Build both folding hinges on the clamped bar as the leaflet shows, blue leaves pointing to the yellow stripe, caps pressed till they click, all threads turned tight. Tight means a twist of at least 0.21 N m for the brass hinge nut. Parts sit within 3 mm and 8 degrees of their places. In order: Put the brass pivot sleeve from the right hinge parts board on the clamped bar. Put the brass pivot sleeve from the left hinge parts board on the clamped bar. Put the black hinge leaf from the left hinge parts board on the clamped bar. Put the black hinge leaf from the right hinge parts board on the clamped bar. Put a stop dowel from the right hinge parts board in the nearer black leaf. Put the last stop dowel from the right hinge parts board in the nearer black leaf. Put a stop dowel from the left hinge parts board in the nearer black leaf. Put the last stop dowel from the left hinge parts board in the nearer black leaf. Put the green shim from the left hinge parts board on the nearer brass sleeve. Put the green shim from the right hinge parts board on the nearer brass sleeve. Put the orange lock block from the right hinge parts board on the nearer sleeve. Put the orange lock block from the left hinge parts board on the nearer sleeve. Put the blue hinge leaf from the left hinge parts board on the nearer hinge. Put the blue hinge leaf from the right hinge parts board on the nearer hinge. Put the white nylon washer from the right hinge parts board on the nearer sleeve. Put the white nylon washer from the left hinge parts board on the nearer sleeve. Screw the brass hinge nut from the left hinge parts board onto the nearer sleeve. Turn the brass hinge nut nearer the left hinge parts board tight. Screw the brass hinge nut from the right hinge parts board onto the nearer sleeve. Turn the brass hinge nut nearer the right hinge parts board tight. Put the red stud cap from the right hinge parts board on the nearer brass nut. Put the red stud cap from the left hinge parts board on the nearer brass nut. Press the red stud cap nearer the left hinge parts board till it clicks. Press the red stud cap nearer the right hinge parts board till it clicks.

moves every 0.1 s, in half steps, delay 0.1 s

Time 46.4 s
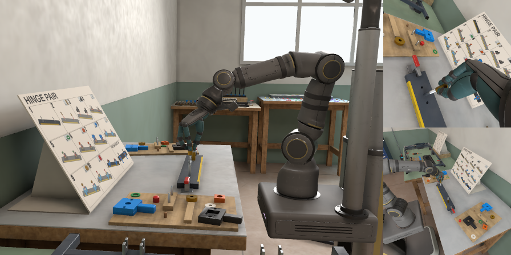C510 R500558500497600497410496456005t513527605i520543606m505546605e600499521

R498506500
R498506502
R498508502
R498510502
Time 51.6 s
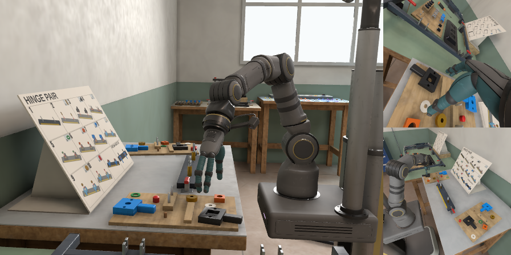C510 R513564437501600500458500409081t513491604i520585606m505587606e564502526

R506538472500484502500
R502526489498490500500
R500514498
hold
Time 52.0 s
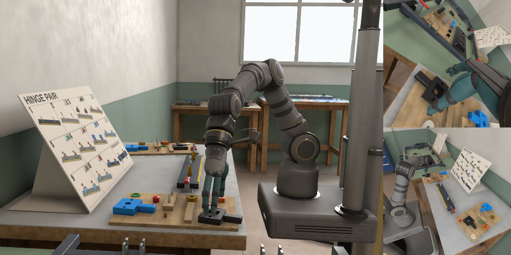C510 R514571429500600500469500405081t513491604i520585606m505587606e557506522

hold
hold
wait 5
R501512504t500504501i500497500m500496500
R501528504i500497500
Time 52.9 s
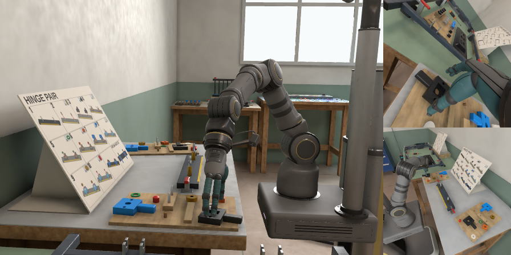C510 R514572429500600500470500405081t513491604i520585606m505587606e556506522

R500534502t500506501i500498500m500496500
R500530502t500505500i501502499m500496500
Rm500496500
R498508502t500503499m500496499
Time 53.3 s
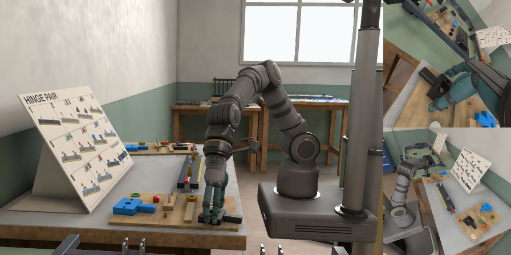C510 R514577429500600500470500405071t513497605i519579607m505583606e555507522

Rt500503500i500508498m500496500
Rt500505500m500495500
Rt500506500m500495500
Rm500495500
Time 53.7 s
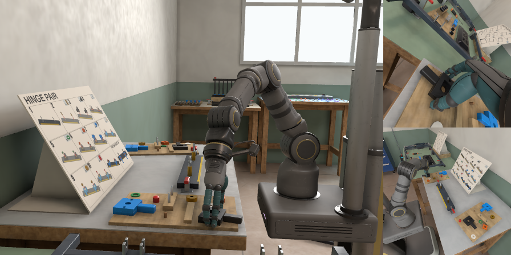C510 R514578429500600500470500405067t513501605i520584606m505578605e555507522

Rt500504500m500495500
Rt500505500m500495500
Ri500498501m500498500
R500498502t500513499i500494501m500495499
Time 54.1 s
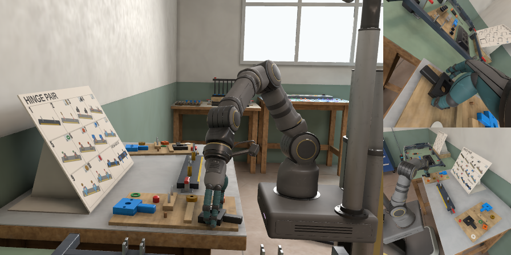C510 R514578429500600500470500405062t513505604i520587605m505573605e555507522

R500492502t501521498i500490503m500491499
R500484502500502500500t501522497i500491502m500489498
R499472504500514500500t500521497i500491501m500485497
R498462509502532500500m500482497
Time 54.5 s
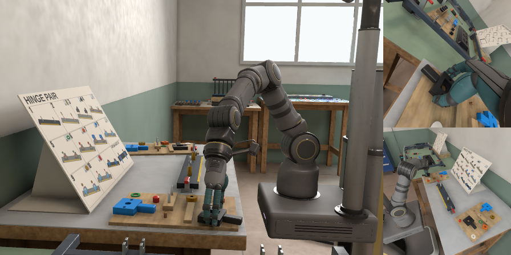C510 R514577429500600500469500405054t514511604i520579607m505576605e555507522

R493450524502556500500
R491440541500576500500
R487440560498588500500i500497500
R484446573498594502500
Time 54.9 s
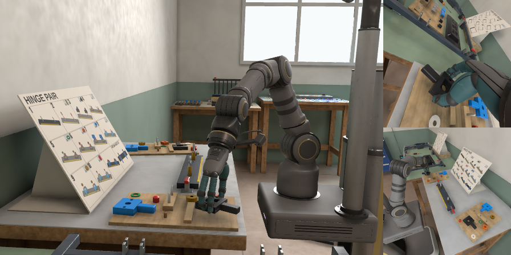C510 R513570432500600501446501416053t514510605i520576607m505575605e565502520

R479458581500596500500
R478468585500596500500
R477474587500596500500
R479480589500594502500
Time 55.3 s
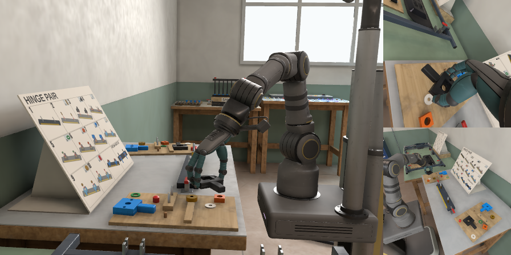C510 R511563445500600500410500455053t514510605i520577607m505575605e577499522

R479482589502596500500
R479484589502596500500
R478488591502596500500
R478490591502594500500
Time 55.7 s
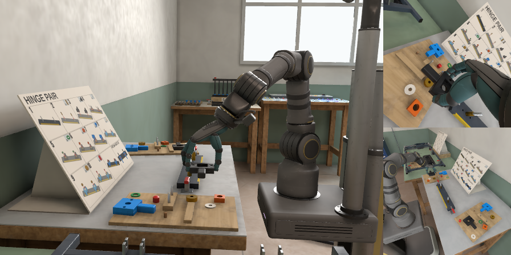C510 R508559459500600500400500508053t514510605i520577607m505575605e579498523

R478492591502594500500
R478492591502596500500t498520496
R478496591502596500500
R478496591502596500500
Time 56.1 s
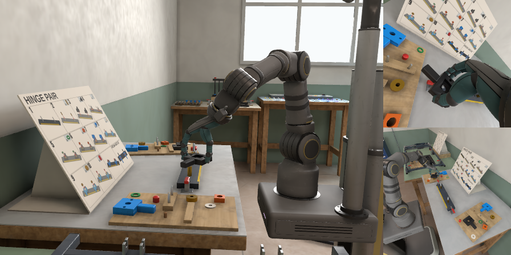C510 R504558474500600500419500559053t514510605i520577607m505575605e576499521

R480498591500594500500
R479500589500592500500
R481504580500584500500
R483506570502574498500
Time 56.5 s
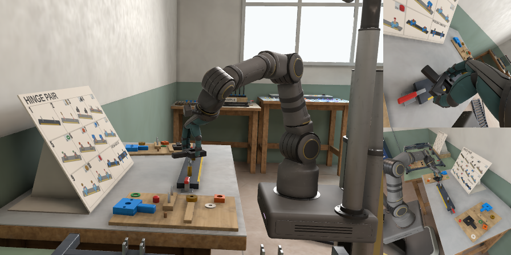C510 R501557489500600500461500592053t512510604i520577607m505575605e570501520

R486510555502560498500t501520497i499496501
R491510541502546498500
R494510526500530500500
R497508515500518500500
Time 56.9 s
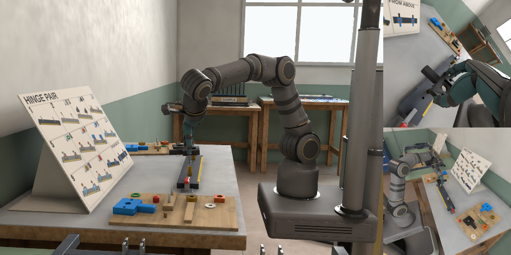C510 R499559498500600500499500600053t512510604i520577607m505575605e564503519

R497506507
hold
hold
hold
